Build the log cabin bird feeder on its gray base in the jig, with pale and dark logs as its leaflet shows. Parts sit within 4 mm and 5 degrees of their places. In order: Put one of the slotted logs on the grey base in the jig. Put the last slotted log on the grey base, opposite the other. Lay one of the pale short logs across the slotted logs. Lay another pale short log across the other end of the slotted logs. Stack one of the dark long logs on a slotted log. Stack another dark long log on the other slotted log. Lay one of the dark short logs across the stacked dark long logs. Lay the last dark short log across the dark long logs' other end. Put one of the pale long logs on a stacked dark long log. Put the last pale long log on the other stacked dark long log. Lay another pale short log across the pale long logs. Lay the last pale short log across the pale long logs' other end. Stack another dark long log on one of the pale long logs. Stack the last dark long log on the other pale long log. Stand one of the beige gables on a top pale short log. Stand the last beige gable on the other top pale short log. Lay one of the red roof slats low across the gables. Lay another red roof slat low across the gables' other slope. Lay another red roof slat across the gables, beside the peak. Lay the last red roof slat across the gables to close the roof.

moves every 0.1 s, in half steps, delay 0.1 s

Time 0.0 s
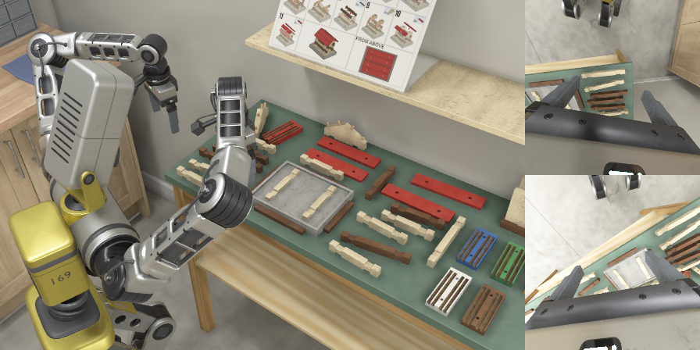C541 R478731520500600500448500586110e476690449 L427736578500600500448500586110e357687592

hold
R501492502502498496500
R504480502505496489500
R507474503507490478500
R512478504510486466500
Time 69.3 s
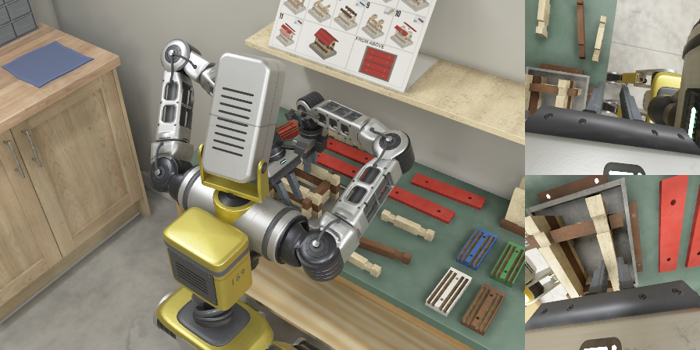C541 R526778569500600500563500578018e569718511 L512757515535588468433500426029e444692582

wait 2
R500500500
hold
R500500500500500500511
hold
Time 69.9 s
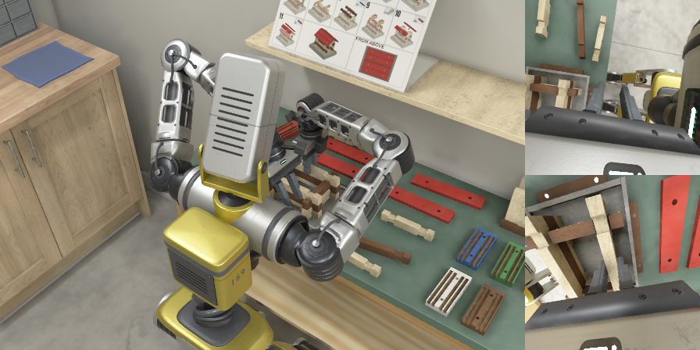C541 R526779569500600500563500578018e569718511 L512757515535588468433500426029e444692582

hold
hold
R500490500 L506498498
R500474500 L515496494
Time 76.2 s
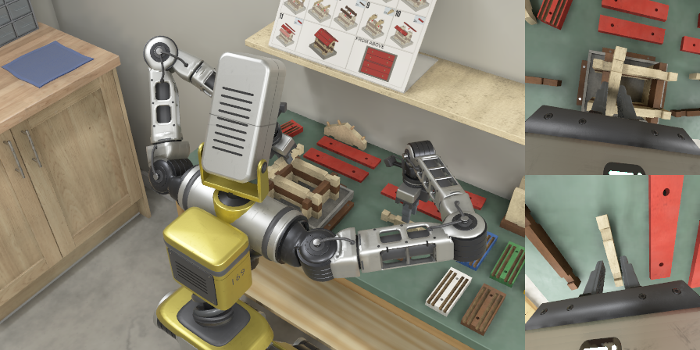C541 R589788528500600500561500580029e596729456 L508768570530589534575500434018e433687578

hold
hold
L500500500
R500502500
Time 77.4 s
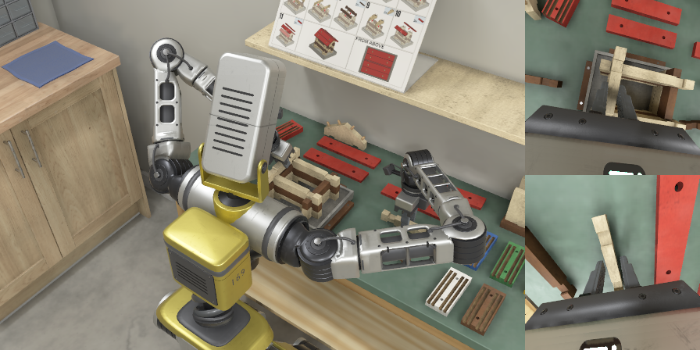C541 R589796528500600500561500580029e597732457 L507774572530588537578500437018e436690581

hold
hold
hold
R500500500500500500472 L500502500500500500511
hold
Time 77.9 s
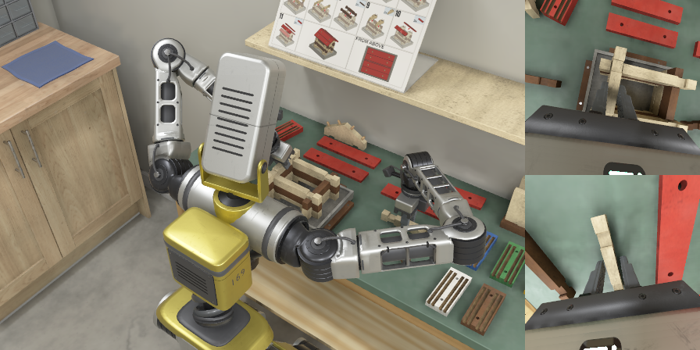C541 R589797528500600500561500580029e597733457 L507775572530588537578500437018e436690582

hold
hold
R500490500 L500488500
R498476501500498500500 L500472500
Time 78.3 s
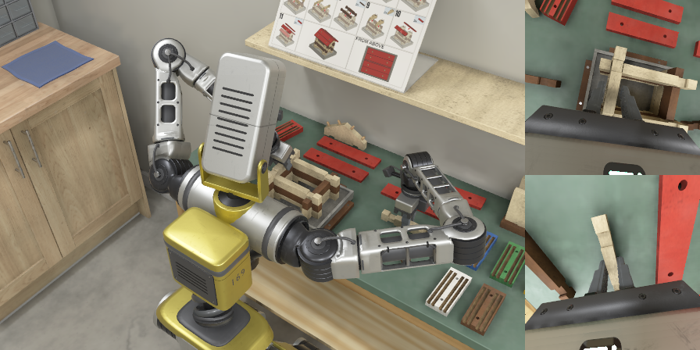C541 R589797528500600500561500580018e597733457 L507775572530588537578500437029e436690582

R488464504500488500500 L495464503500504503500
R471460508498474501500e496478512 L485470510500512507500
R458460513498462501500e495474521 L471482521499522513500
R447462518498454504500 L456492531501534519500e431544527
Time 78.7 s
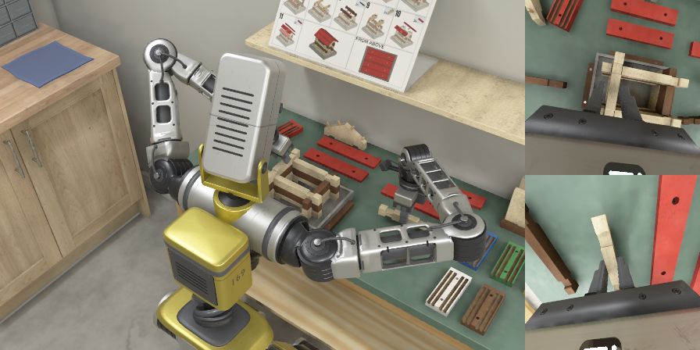C541 R586790529499600500552501585018e596730458 L506769573529589536575502434029e430690581

R442464519499448506500 L445502536500544524500e428556529
R439464518499446506500 L442512539500548527500e430558522
R439464518501446504500 L443516538500550527500e437568522
R441466517500448503500 L443520538498552526500
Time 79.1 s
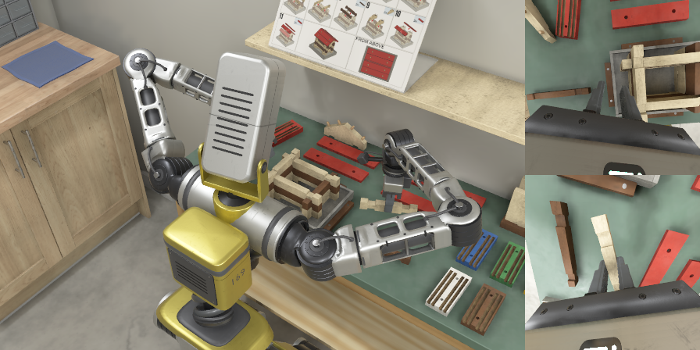C541 R574782533497600498517502599018e595725465 L495768580524593528550513415029e415701586

R441466520501448504500 L446524538497554524500
R438466519501448504500 L445526536496554522500
R435468522501448504500 L445526536495554521500e456558500
R432470526502448503500 L445526536495554521500e462554498
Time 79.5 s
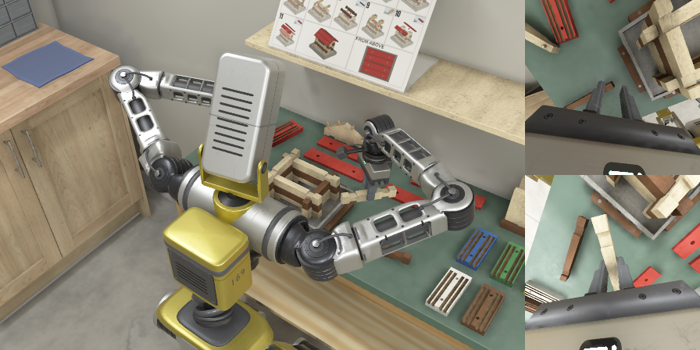C541 R561774537495600497476502597018e593722473 L483773589516597518510517402029e403715588

R428476529503448500500 L445528536494554519500e468542493
R424480531505450497500 L447528535493554517500e470540492
R424486534505456497500 L448530534490554514500e475542493
R430492532505460497500 L450532533489552513500
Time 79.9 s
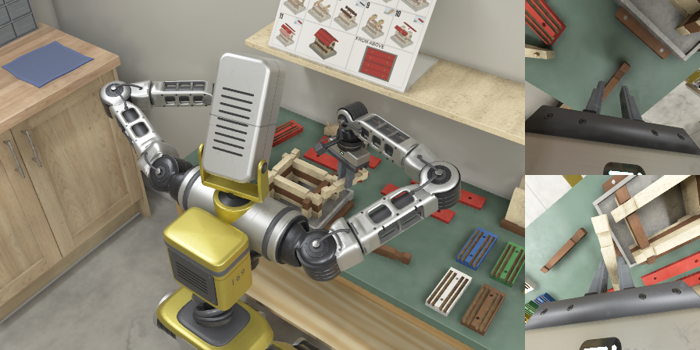C541 R545769544497600497440500580018e588718486 L471780597507599508468510406029e395726587

R445502526505468497500 L459534529491542511500
R464512518503480498500 L474534518494528509500
R480514509502490499500 L487524509498516504500
L495510503
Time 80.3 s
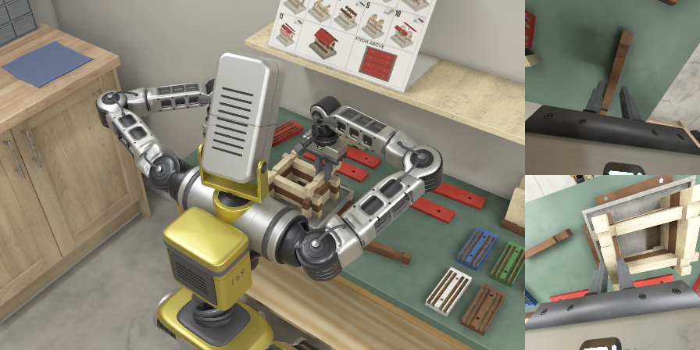C541 R532769550500600500423500564018e582717497 L462787603500600500440500420029e392731586

hold
hold
L500500500
R501504502 L500504500
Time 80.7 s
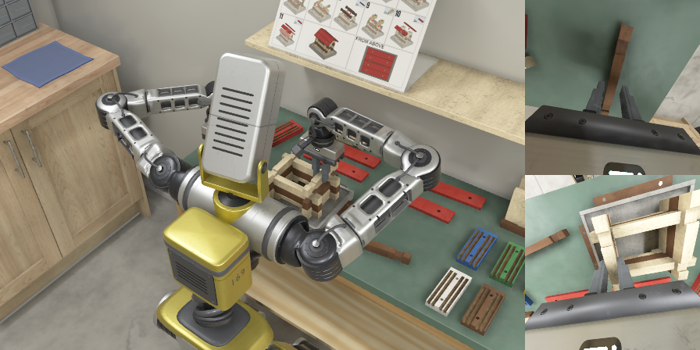C541 R532770550500600500422500563018e581718498 L461788603500600500438500421029e391732586

R501508502 L500512500
R498514501 L500520500
R498516501 L498524501
R500516500 L498526501
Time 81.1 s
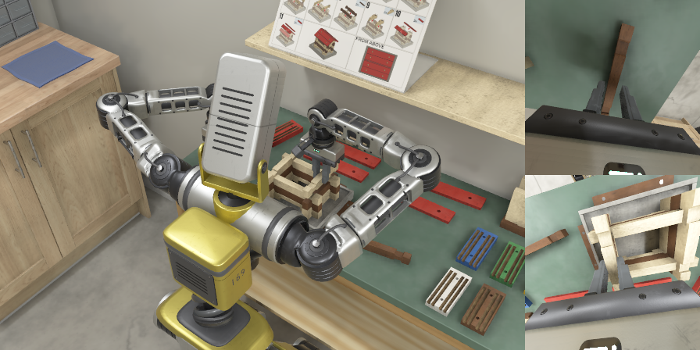C541 R532772550500600500422500563018e581718498 L461791603500600500438500421029e391732586

R500516500 L500526500
R500514500 L500520500
R500510500 L500514500
R500506500 L500508500
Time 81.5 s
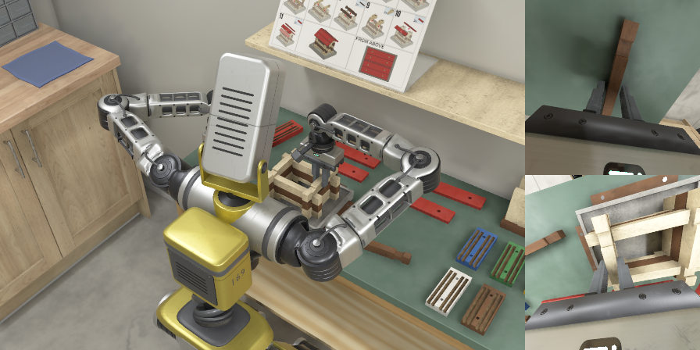C541 R531775550500600500422500563018e582720498 L461796603500600500438500421029e391733586

hold
hold
hold
R500500500502500499511 L500500500500500500472
hold
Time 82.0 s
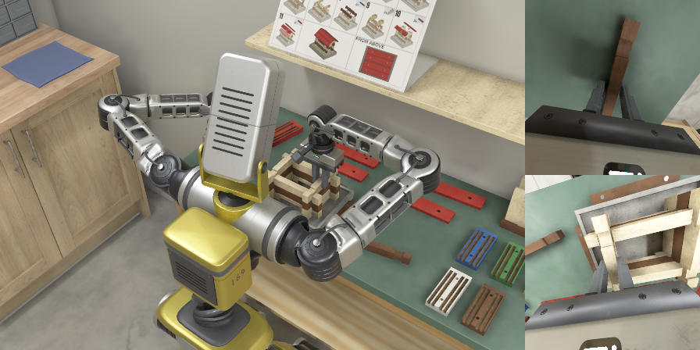C541 R531776550500600500422500563018e582721498 L461797603500600500438500421028e391734586

R500500500500500500500
hold
R500490500 L502490499
R499472498 L503472498
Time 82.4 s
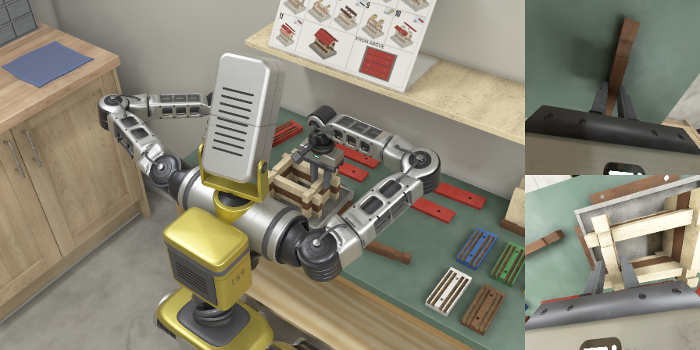C541 R532776550500600500422500563029e582720498 L461797603500600500438500421018e391734586

R505464494500504500500 L516452491498500497500
R514468485500514500500 L537438479494502495500
R525478473501528502500e517482461 L556430472493502493500
R539488458501540502500 L567426467492500489500
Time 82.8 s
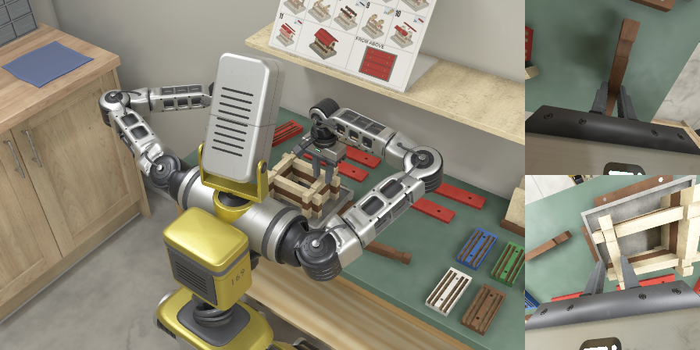C541 R533769548500600501427500568029e582718496 L466786600503600498438500422018e393731587

R546498448501550502500 L573428461492500489500
R548508444500556500500 L577434460493502490500
R548518444498556501500 L583448458494502495500
R546524443498556501500 L589462456
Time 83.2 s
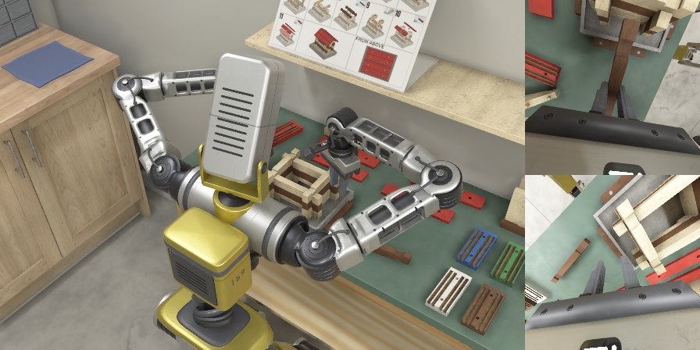C541 R543769536500600502458498591029e589716482 L483771592510599492437500422018e404722591

R546526443498556501500e521512429 L593474454501500502500
R546528443497558500500e518512426 L591482453505500504500
R546532443499558498500e514518426 L591488453507500507500
R546536443499556498500e512524423 L593494451507500507500
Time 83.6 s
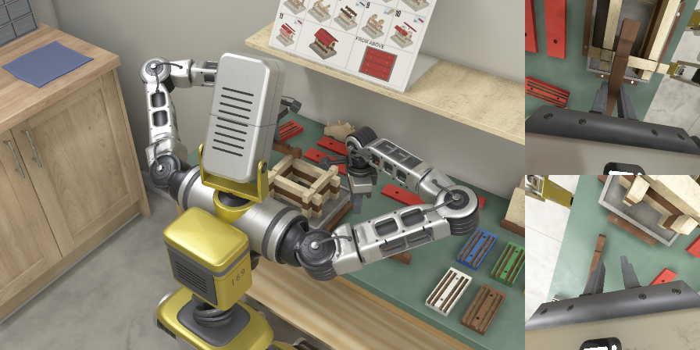C541 R553775524500600501501499600029e594720466 L503765581507600494437500422018e424712595

R542536446498554501500 L590498454507498507500
R539536448498552501500 L580500458506500508500
R533538457499542498500 L565504467505500507500e583484476
R522538472499528498500 L543512477504500502500
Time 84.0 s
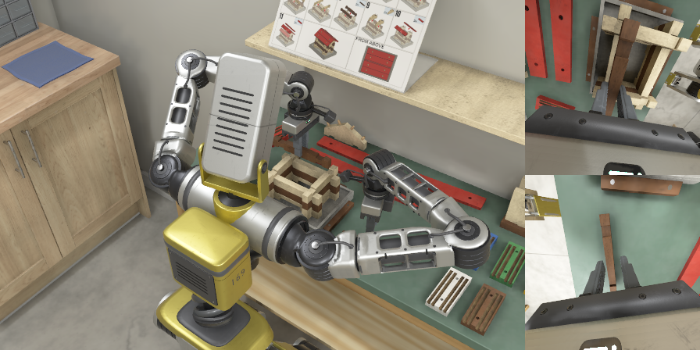C541 R562783512500600500541500591029e595726449 L522765571500600498437499422018e449705591

R510528486500514500500 L524512488
L508508497500500500500
hold
hold
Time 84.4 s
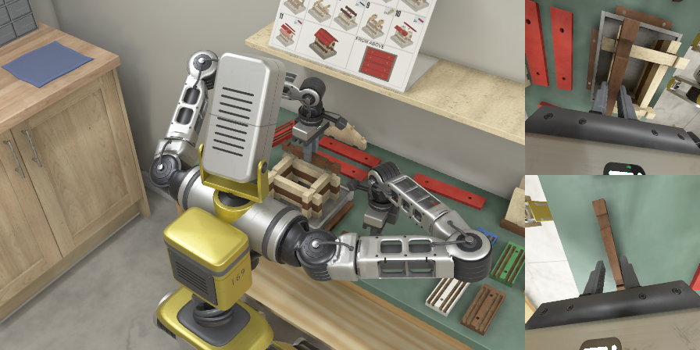C541 R564788509500600500549500587029e595730444 L526767569500600500437500422018e457704588

hold
R501508502 L500504500
R501516502 L498510501
R501522502 L500516503
R501526502 L501516502
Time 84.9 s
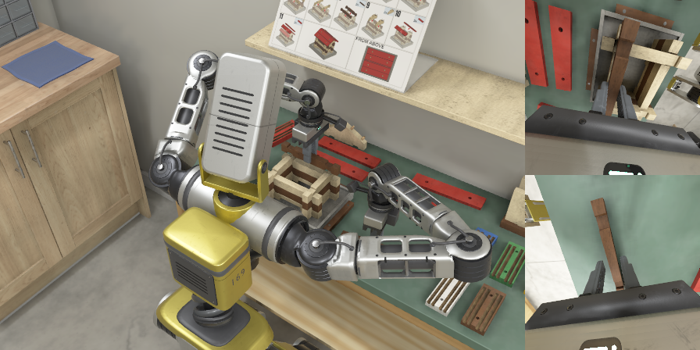C541 R565790509500600500549500587029e595730444 L526769569500600500437500422018e457705589

R500526500 L500516500
R499524498 L499514498
R500518500 L500512500
R500512500 L500510500
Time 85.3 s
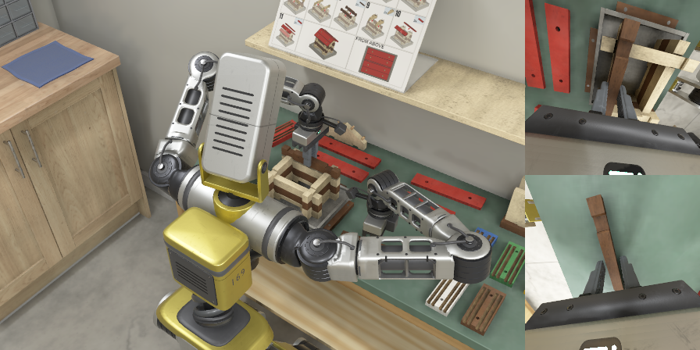C541 R564796509500600500549500587029e596732445 L526772569500600500437500422018e458706589

hold
hold
hold
R500500500500500500472 L500502500500498500511
hold
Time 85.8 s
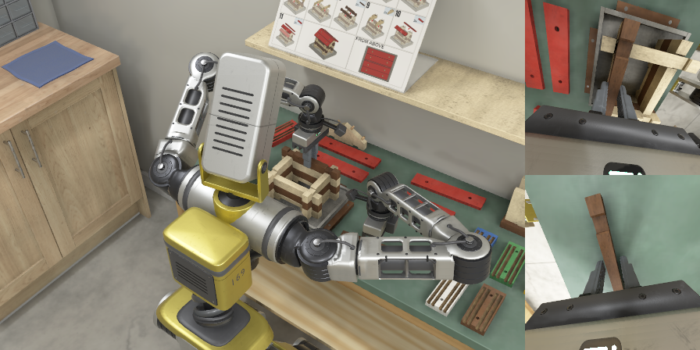C541 R565797509500600500549500587029e596733445 L526773569500600500437500422018e458707590

hold
hold
R500490500 L500488500
R498472501 L500472500
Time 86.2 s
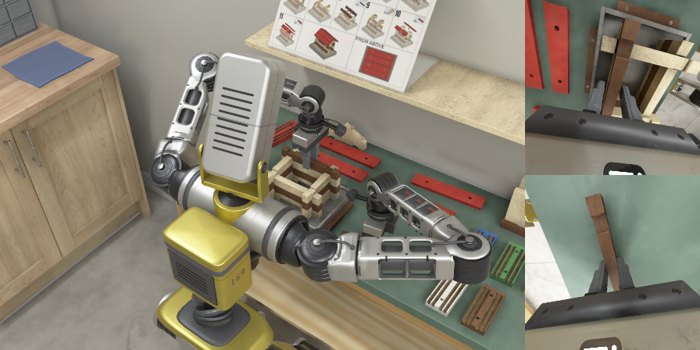C541 R564797509500600500549500587018e596733445 L526773569500600500438500422029e458707590

R490452510501502502500 L496464508500496500500
R473434524506504505500e497466517 L491468521502486499500
R458424534509506509500 L484474540506474498500
R450422540510508510500 L477480561509460496500
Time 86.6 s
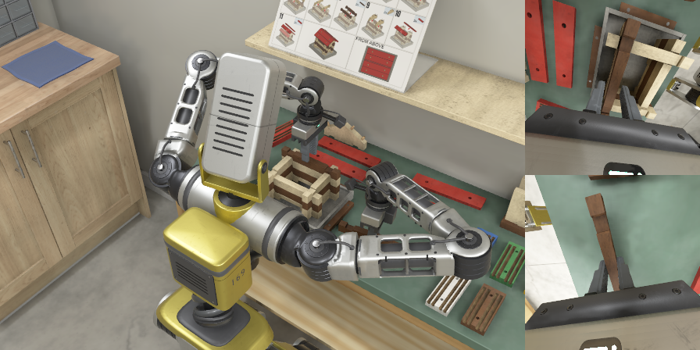C541 R562787512498600503550499587018e595728446 L525766571500600500442500419029e455704589

R446426545510508510500 L472488574513450494500e454486501
R441434549509508509500 L469496581514448492500e454488501
R434450552503508505500 L467500582515446490500e453494503
R426466558498508501500 L467506582517446486500e453498503
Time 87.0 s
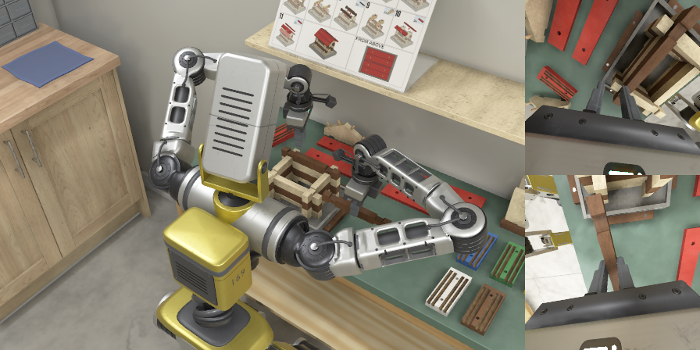C541 R550771522492599510555496583018e594720456 L519764587503600509473510404029e446702590

R421478561496506498500 L466512580516448484500e456502504
R421486561495504496500 L467514577516448484500
R421490561494504495500e442460605 L467516577515448482500
R421492561494504495500e433464599 L467518577513448481500
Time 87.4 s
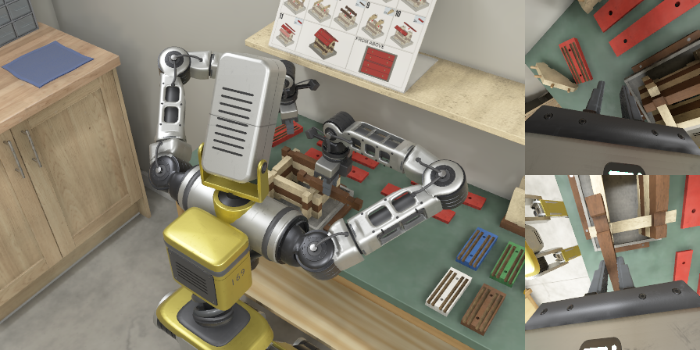C541 R533765535494600507559498580018e587710479 L512766604508597523515522404029e436702591

R424494559494504495500 L464518577512448479500e457532516
R432498553494504495500 L464520577511450478500
R447506540494504495500 L465522579510450476500e460540513
R467514526 L466520580510450476500e465542513
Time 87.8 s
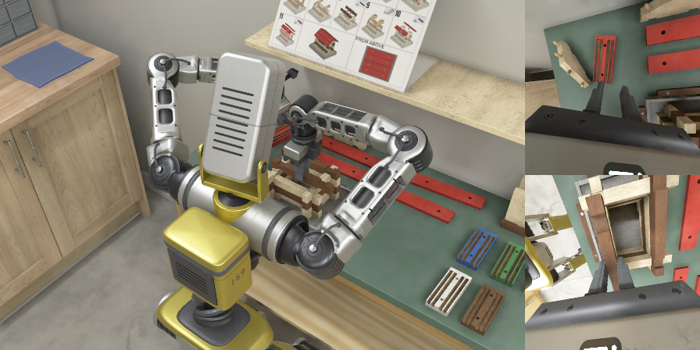C541 R517764548498600501562500578018e572704499 L504770622512593535554523419029e427708593

R483514514 L466518580505450477500
L466516580503450476500
R500502500 L467512577501452477500
L469508574498454480500
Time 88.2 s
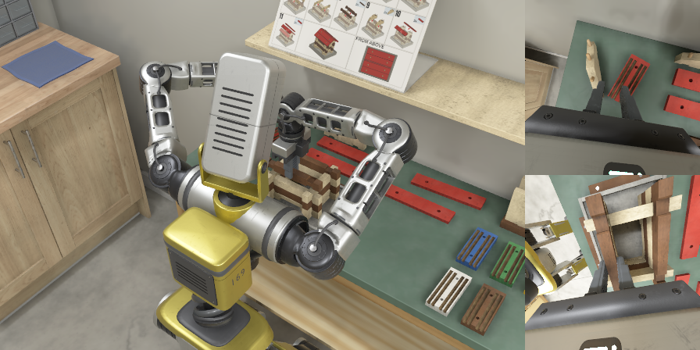C541 R512766552500600500563500578018e567704505 L497774640513589544584513448029e421716596

L474510560498462484500
L483514542497474490500
L491514521498486494500
L497506507
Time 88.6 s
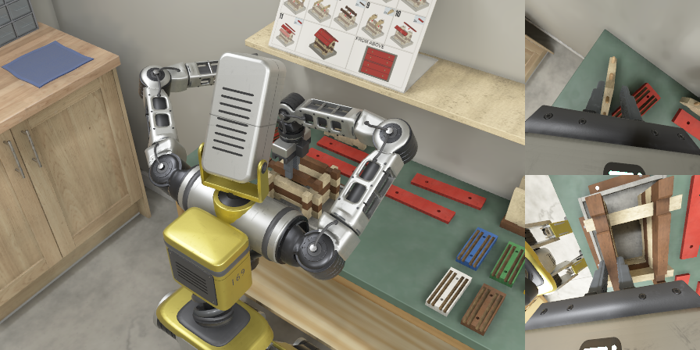C541 R512766551500600500563500578018e567704505 L491777653511588545596501473029e421719597

hold
hold
R500506500 L500508500
R500512500499500498500 L500518500
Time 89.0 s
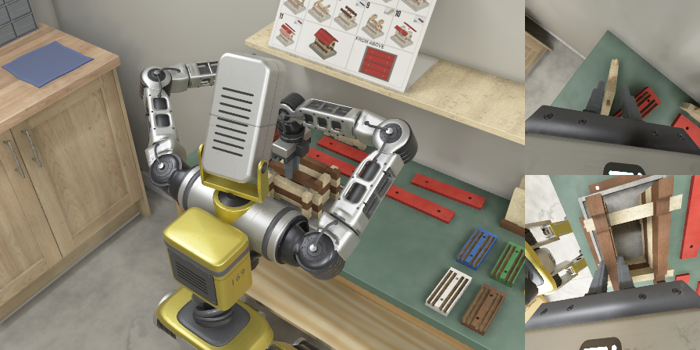C541 R512767551500600500563500578018e567704505 L491778654511588545597500476029e421720597

R500514500 L499528498
R500514500 L499534498
R500516500 L500536500e499522506
R500516500 L501532502
